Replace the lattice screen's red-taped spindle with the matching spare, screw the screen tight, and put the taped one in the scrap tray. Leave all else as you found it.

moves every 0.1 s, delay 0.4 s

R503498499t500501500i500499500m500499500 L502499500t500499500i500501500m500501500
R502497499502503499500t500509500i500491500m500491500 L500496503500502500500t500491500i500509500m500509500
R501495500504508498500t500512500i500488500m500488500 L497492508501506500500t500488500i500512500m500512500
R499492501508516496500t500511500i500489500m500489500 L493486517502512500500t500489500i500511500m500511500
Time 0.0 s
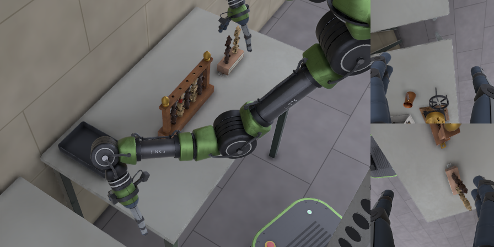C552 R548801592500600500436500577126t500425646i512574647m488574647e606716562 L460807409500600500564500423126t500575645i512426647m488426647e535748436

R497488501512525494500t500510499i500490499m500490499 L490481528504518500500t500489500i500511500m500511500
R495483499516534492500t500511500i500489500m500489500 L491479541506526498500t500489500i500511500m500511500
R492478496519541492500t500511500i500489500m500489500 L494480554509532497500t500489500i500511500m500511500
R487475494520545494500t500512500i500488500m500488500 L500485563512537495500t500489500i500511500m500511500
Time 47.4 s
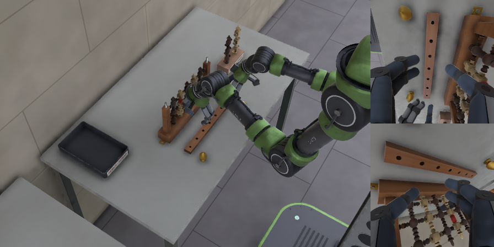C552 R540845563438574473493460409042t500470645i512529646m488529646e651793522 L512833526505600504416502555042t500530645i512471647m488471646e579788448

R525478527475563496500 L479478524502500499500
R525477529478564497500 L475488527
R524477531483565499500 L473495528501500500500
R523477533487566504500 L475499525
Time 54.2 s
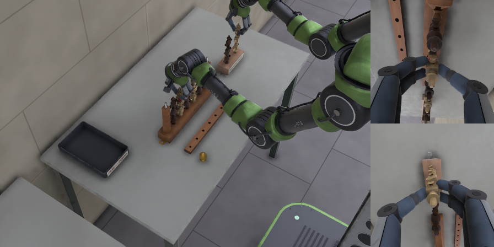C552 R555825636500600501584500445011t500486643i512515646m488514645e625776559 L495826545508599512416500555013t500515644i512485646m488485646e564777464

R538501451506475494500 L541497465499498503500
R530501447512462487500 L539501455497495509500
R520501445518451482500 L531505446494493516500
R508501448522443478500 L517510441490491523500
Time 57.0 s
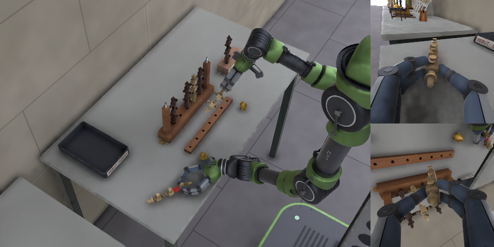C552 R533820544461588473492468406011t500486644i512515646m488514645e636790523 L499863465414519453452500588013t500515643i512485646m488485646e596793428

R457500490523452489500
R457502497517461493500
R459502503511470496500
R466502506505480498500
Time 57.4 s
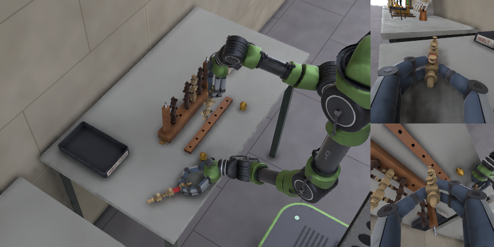C552 R521820539489598485550493414011t500486644i512515646m488514645e620784521 L499864465414519453452500588013t500515643i512485646m488485646e596793428

R475502507502488500500
R486501505500494501500t500524488i500476488 Lt500474486i500525487m500526487
hold
hold
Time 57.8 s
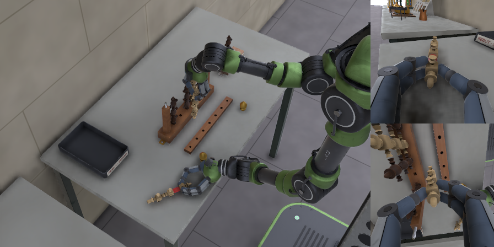C552 R506821539500600500580500440011t500486644i512515646m488514645e606776521 L499864465414519453452500588013t500515643i512485646m488485646e596793428

hold
hold
R501499500500500500500
L501500500
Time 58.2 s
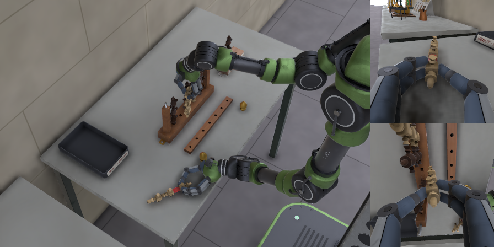C552 R503821540500600500584500445011t500486644i512515646m488513645e603774522 L499864465414519453452500588013t500515643i512485646m488485646e596793428

L501501501
hold
hold
L501500500
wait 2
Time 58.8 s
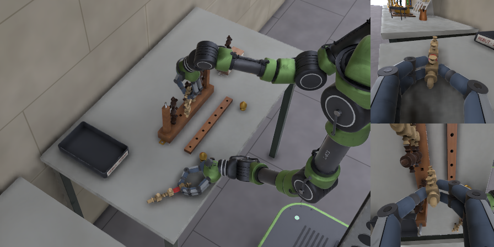C552 R503821540500600500584500445011t500486644i512515646m488513645e603774522 L499864465414519453452500588013t500515643i512485646m488485646e595793429

R497499503500502500500 Lt500484493i500516493m500516493
R493499506500505499500 Lt500497499i500503499m500503499
R488500509500507499500 Lt500501500i500499500m500499500
R486501511500508499500 L501498500t500502500i500498500m500498500
R486502510500508499500 L503491501t500503500i500497500m500497500
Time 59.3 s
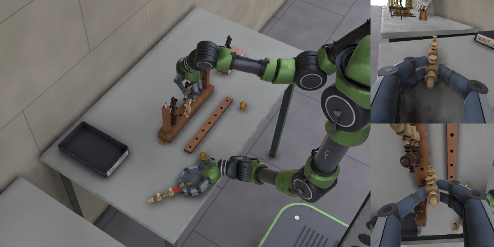C552 R502821540500600500583500445011t500486644i512515646m488513645e603774522 L499864465414519453452500588013t500515643i512485646m488485646e595793429

R489502508500507499500 L505483502t500506500i500493500m500493500
R494504506 L507474505502499500500t500513501i500488500m500488500
R497505504500503500500 L508470507506497498500t500511501
R499506502 L507470513516493494500
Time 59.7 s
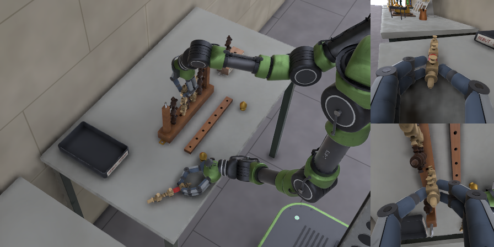C552 R497822543501600500578499437011t500486644i512515646m488513645e596768523 L499864466414519453452500588019t500518644i512482646m488482646e596793428

R500507501 L505475517524489490500t500503501i500497501
R501508500 L502482520531486487500
R501508500 L500488521533484486500
R501507500i500475487 L499492521534483485500
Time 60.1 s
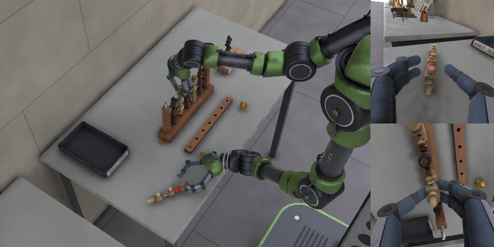C552 R495824545502600499575498434011t500486644i512515646m488513645e593765524 L502854468417526451448495585041t500530645i512472646m488471646e600793422

R502506500 L499494520533482484500
L499495518533482483500
L498495518533482482500
Ri500475487m500478489 L498495518532483481500
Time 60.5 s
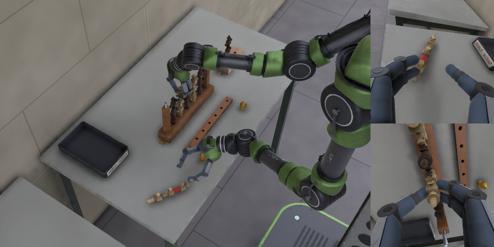C552 R495827545502600500575498434011t500486644i512515645m488513645e593765524 L502850476435561455429472565044t500531646i512470647m488470646e600793423

L497496519532483480500
Rt500525487 L497496519532483480500
L497497519531483479500
R502502499 L498497518529485479500
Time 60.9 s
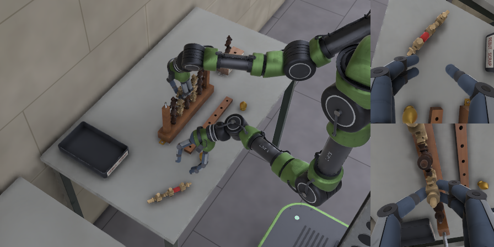C552 R495827545502600500575498434011t500486644i512514645m488513645e593765524 L502850482456585470413469539044t500531646i512470647m488470646e597793427

L498497517527486479500
L499497513522489483500
L499498510516492487500
hold
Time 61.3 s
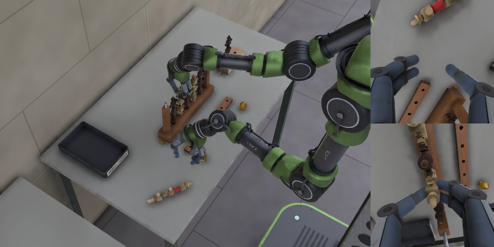C552 R495827545502600500575498434011t500486644i512514645m488513645e593765524 L501849489483599500402483510044t500531646i512470647m488470646e593793430

hold
hold
L501499500500500500500
hold
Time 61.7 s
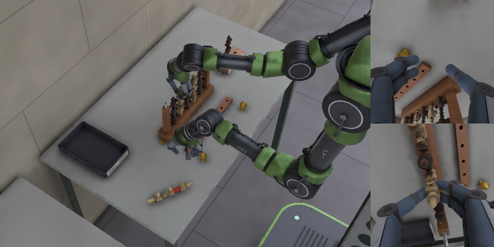C552 R495827545502600500575498434011t500486644i512514645m488513645e593765524 L501849493499598520400500497044t500531646i512470647m488470646e589792432

R502502500 L501499500
R502505500
R503508500
R503511499
R504513499
R504514499
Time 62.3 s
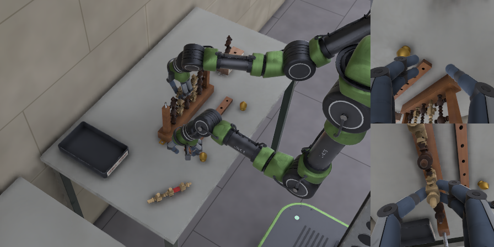C552 R495827545502600500575498434011t500486644i512514645m488513645e593765524 L501848494500598521400500497044t500531646i512470647m488470646e589792432

R503513500
R503510500
R503509500
Ri500474487m500478489
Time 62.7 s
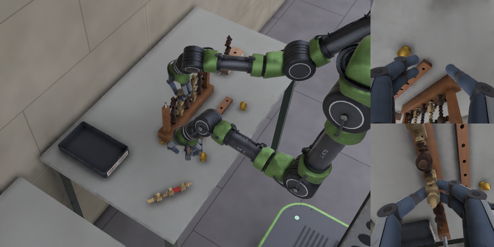C552 R495830545502600500575499434011t500486644i512514645m488513645e593765524 L501848494499598521400500497044t500531646i512470647m488470646e589792432

R503508500
R503504500
R504500500
R504499500
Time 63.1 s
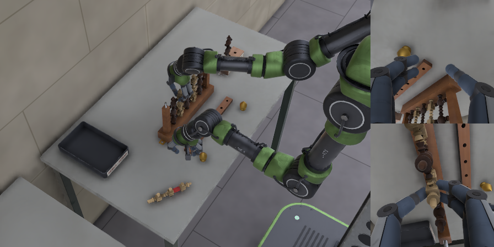C552 R495831545501600500575499434011t500486643i512514645m488513645e592764524 L501848493499598521400500497044t500531646i512470647m488470646e589792432

hold
hold
hold
R502499499t500513494i500486494m500488495 L504499505499503500500
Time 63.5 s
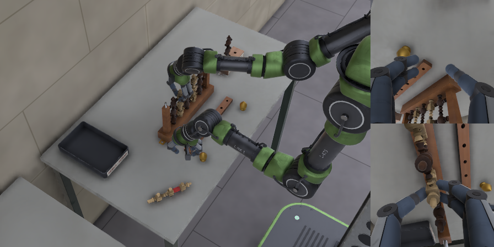C552 R495831545502600500575498434011t500486643i512514645m488513645e593765524 L500849494500598521400500497044t500531646i512470647m488470646e589792432

Rt500499500i500499500m500499500 L505499510498506501500
Rt500499500i500501500m500501500 L507499515497509501500
R501497500t500498500i500503500m500503500 L508500517497510501500
R501489500t500498500i500504500m500504500 L508500518497510501500
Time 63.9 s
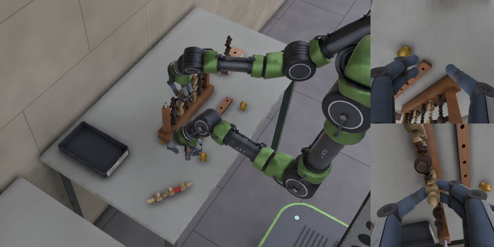C552 R495831545502600500575498434011t500486643i512515645m488513645e593765524 L501848494500598520400500498044t500531646i512470647m488470646e589792432

R501478500t500492500i500509500m500510500 L508499518497511501500
R502465500t500487501i500512501m500515501 L508498518497511501500
R506458499500499500500m500512501 L509499518497511501500
R519461496500497500500i500507501 L509500518497510501500
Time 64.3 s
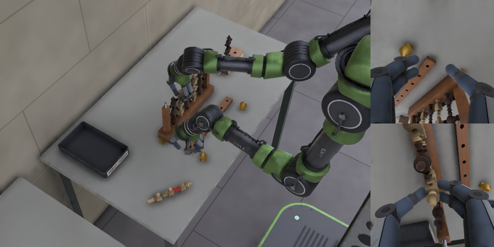C552 R495830545502600500575498434017t500482644i512518645m488516646e593765524 L503849499501599517400499509044t500531646i512470647m488470646e588792434

R535470493500495500500t500497501 L508500518496510501500
R552484489500494501500t500498501 L508499518496510501500
R562496489500492501500 L508499518497511501500
R565512494500492501500 L509499517497511501500
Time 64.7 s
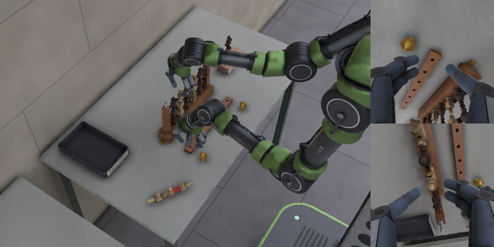C552 R497817544502600500576498435041t500470645i512529646m488529646e595767523 L505849506502599513403499522044t500531646i512470647m488470646e586792436

R560526501500493500500 L508498518497511501500
R547542511500495500500 L508499518496510501500
R533552519 L508500518496510501500
R523559525 L507502517497510501500
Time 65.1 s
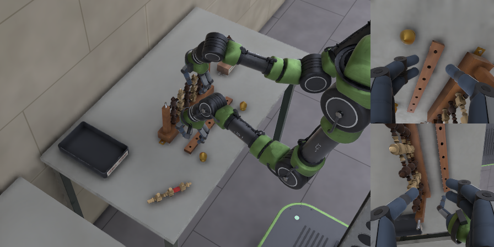C552 R516814541500600500581500441045t500468646i512530647m488530646e613781522 L508849512502600508406499535044t500531646i512470647m488470646e584791439

R518561527 L507504516497510501500
R516559526 L507507514498508501500
R514554524 L506510512498507501500
R512543519 L505513507
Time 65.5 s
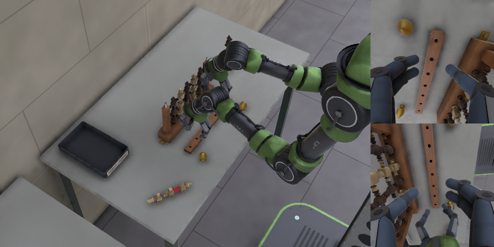C552 R529831547500600500583500445045t500468646i512530647m488530646e628788522 L510849518501600503411500546044t500531646i512470647m488470646e582790443

R509531514 L503514503
R505517508 L502510501500501500500
hold
hold
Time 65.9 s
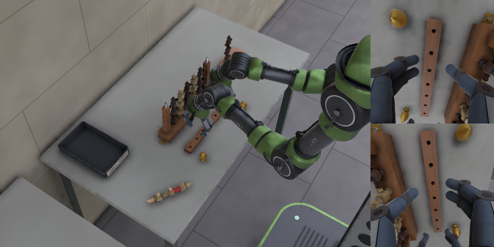C552 R534850556501600500583499445045t500468646i512530647m488530646e632789524 L512852523500600500416500554044t500531646i512470647m488470646e581789446

hold
hold
hold
hold
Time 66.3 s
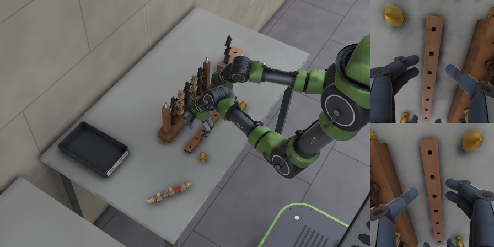C552 R535855558500600500583500445045t500468646i512530647m488530646e633789524 L512855523500600500416500555044t500531646i512470647m488470646e581789446

R501500500
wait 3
R501505499 L501505499
R501512499 L502512498
R502519499500499500500 L502519498
R502522499 L502523498
R502521500 L502521499
R501518500 L502518500
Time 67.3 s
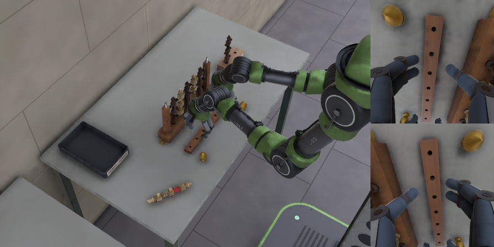C552 R535857558500600500583500445045t500468646i512530647m488530646e633789524 L513857523500600500416500555044t500531646i512470647m488470646e581789446

R501511500 L501510500
L501505499
hold
Rt500505500i500496500m500496500 Lt500496500i500505500m500504500
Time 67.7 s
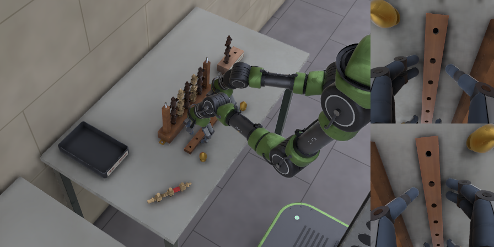C552 R536864558500600500584500446045t500468646i512530647m488530646e631788525 L513864523501600500416500555044t500531646i512470647m488470646e581789447

Rt500512500i500488500m500488500 Lt500488500i500512500m500512500
Rt500509500i500491500m500492500 Lt500492498i500507498m500506499
Rt500509497i500493498m500493498 Lt500498500i500503500m500502500
Rt500520492i500484495m500485495 Lt500499500i500501500m500502500
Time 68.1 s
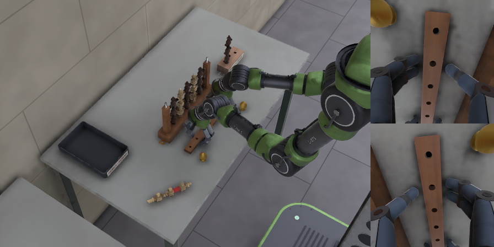C552 R536866558500600500584500446043t500469646i512530647m488529646e631788525 L513866522500600500416500555042t500530646i512471647m488471646e580788447

Rt500530485i500476491m500476491 Lt500486496i500512497m500511497
Rt500530485i500475490m500475490 Lt500473488i500522492m500521493
Rm500475490 Lt500468483i500527489m500526489
Rt500528486 Lt500471485i500525489m500524490
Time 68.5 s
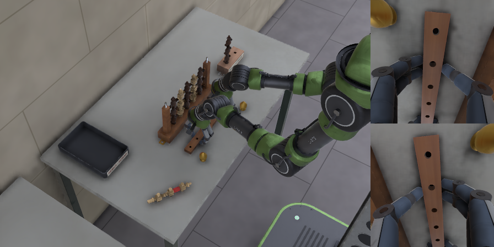C552 R536866558500600500584500446025t500479644i512521646m488521646e631788525 L513866522500600500416500555030t500524645i512477647m488477646e580788447

Lt500472486
Rt500527487 Lt500473487
Li500525490
hold
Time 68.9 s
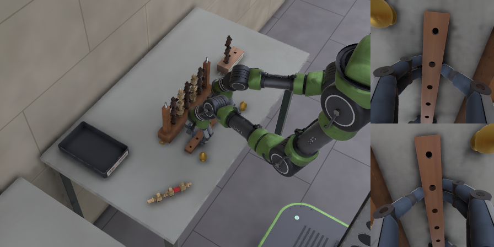C552 R536866558500600500584500446023t500480644i512521646m488521646e631788525 L513866522501600500416500555023t500520644i512479646m488479646e580788447

Lt500474488
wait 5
R500490499499500498500 L501489500499500499500
R500480499498500497500 L500479500498500498500
R500466500 L500466500
R500457499 L500457500499500498500
R501446499 L501446499
R501438499 L501438499
R501433499 L501433499
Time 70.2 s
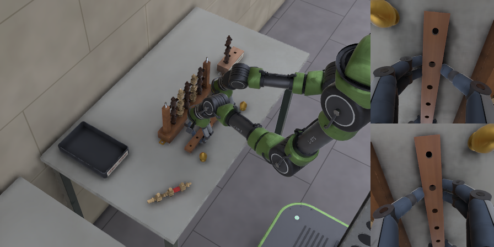C552 R536862558502600499584498446023t500480644i512521646m488521646e631788525 L513862522502600499416503555023t500520644i512479646m488479646e580788448

R501432499500501499500 L500432500
R500432500 L499431500
R497433502 L497433502
R487439508 L487439509
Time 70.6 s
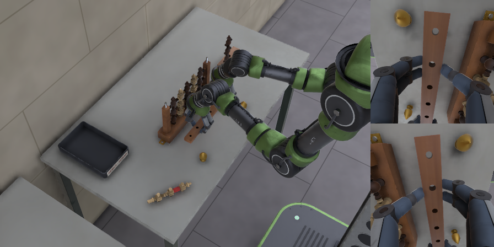C552 R536843558502600498584497446023t500480644i512521646m488521646e632789525 L513843522503600498416504555023t500520644i512479646m488479646e581789447

R475448517 L475448517500500500500
R461465526t500526488i500475489 L461465526
R453482531 L453482531
R456496529 L456496529
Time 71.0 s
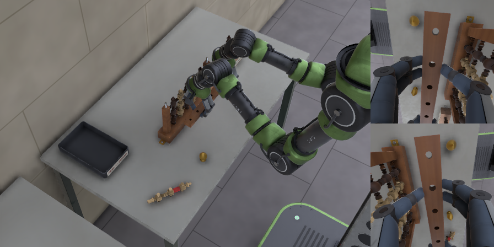C552 R535819558503600499583497445023t500480644i512521646m488521646e627787526 L512819523503600498416504555023t500520644i512479646m488479646e577787451

R465505524 L465504523
R479511514500500501500 L479511514
R490514507 L490514507
R498511502 L498511502
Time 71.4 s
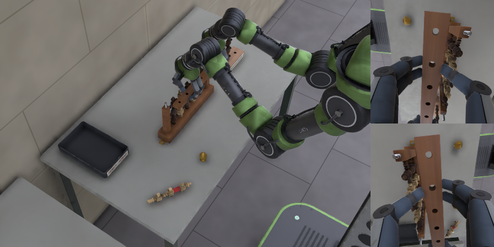C552 R521808567504600498583496445023t500480644i512521646m488521646e610777533 L498808532504600498416504555023t500520644i512479646m488479646e564778463

hold
hold
hold
hold
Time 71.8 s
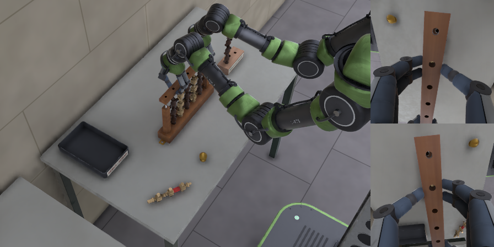C552 R513812572503600498583496445023t500480644i512521646m488521646e606774535 L490812537504600498416504555023t500520644i512479646m488479646e561774466

R501501499 L501501499
R501502499 L501503499
R501502499 L501503499t500475489
R501502499 L501503499
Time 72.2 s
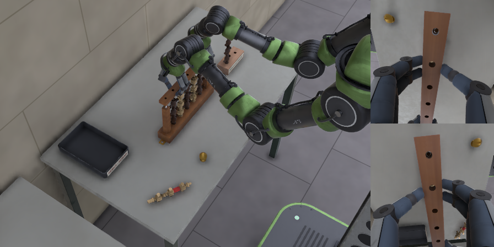C552 R513813573503600498584496445023t500480644i512521646m488521646e607774535 L490813537503600498416504555023t500520644i512479646m488479646e561774466

R501502499 L501502500
R501503499 L501503500
R501503499 L501502500
R501503499 L501502499
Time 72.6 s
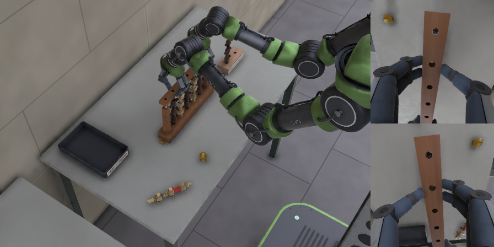C552 R513814572503600498583497445023t500480644i512521646m488521646e607774535 L490814537503600498416504555024t500520644i512479646m488479646e561775466

R501502499 L501502499
R501502499 L501502499
hold
hold
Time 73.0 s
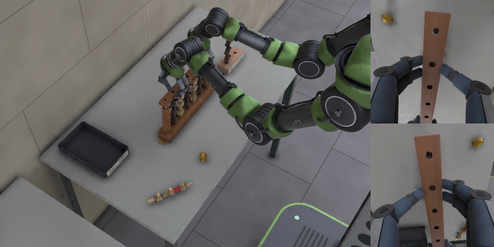C552 R513815573503600498583496445023t500480644i512521646m488521646e607775535 L490815537503600498416504555024t500520644i512480646m488479646e561775466

hold
R501501499 L501502500
R501503499 L501504500
R501505499 L501505499
